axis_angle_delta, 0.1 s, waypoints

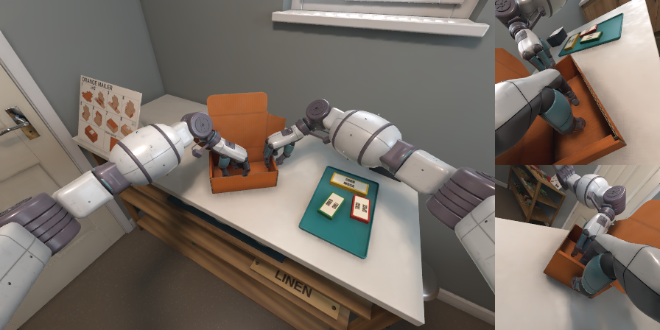R 791 -123 933, -1 23 -97, -11 97 23, 0, tips 22 44 151, 25 71 153, 8 59 78. L 759 20 903, 1 0 -100, -9 100 0, 19, tips 20 -31 153, 23 -85 154, 9 -54 91. Base. Head -2 42. Camera 187 -2 1465, 75 -3 -66, -4 -100 0

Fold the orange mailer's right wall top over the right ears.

right position: 0.1 -0.2 -0.5; rotation: 0.94 0.32 -0.08 6.6; gripper: 0.1; thumb: 0.0 0.0 0.0; index: 0.0 0.2 0.0; middle: 0.0 -0.2 0.0
left position: 0.5 0.1 -0.1; rotation: 0.47 -0.04 0.88 0.9; gripper: 2.0; thumb: 0.2 0.1 0.0; index: 0.0 -0.1 0.0; middle: 0.0 0.0 0.0
base: 0.1 0.0 0.0
head: 0.0 0.4
